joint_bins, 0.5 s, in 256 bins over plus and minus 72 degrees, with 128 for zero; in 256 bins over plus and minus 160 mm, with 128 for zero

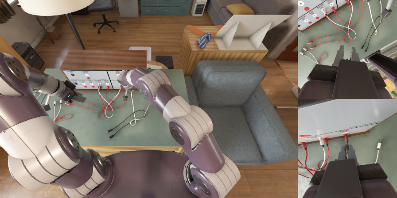R joints -36 54 18 59 -30 32 60, 588 115 88, 41 -1 -91, -1 -100 1, 11. L joints 37 6 23 107 34 43 -103, 418 339 235, 29 -25 -92, -65 -76 0, 24. Torso joints 716. Base. Head 0 55. Camera 42 2 783, 56 0 -83, 0 -100 0

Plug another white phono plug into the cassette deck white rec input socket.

129 133 125 123 131 130 124 0 128 128 128 128 128 128 128 64 128 128 128 128 128 128
